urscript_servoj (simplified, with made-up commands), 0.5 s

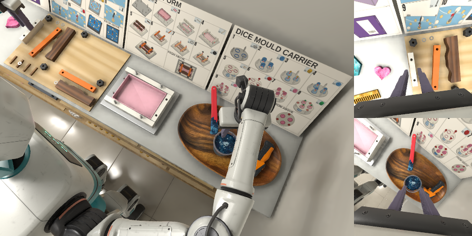R joints 129 47 -126 77 -64 91 -17, 515 -364 212, 0 0 -100, 63 -78 0, 45. L joints 118 83 -123 69 95 -87 -4, 388 643 68, 0 0 -100, 19 -98 0, 32. Torso joints 381. Base. Camera 239 -361 962, 25 21 -94, 64 -77 0
right: servoj([2.2505, 0.8241, -2.1937, 1.3457, -1.1255, 1.5920, -0.2936])
right: rq_move(166)
left: servoj([2.0660, 1.4472, -2.1482, 1.2075, 1.6565, -1.5126, -0.0732])
left: rq_move(191)
set_torso([0.381])
set_base([0.000, 0.000, 0.0000])

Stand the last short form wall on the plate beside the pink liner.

left: servoj([2.0185, 1.4457, -2.1587, 1.2062, 1.6731, -1.4564, -0.0752])
set_base([0.000, 0.000, -0.0001])
